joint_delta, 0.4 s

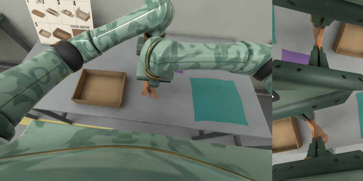R joints 77 18 -87 122 101 -125 143, 368 -25 1000, 29 0 -96, 2 -100 0, 4. L joints 68 5 -65 86 119 -141 -54, 438 -15 1002, -8 -1 -100, 0 100 -1, 4. Torso joints 383. Base. Head 7 63. Camera 114 5 1400, 45 6 -89, 12 -99 0

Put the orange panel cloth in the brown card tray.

R500501500501500500500502 L500499500499500500500498 B500598500
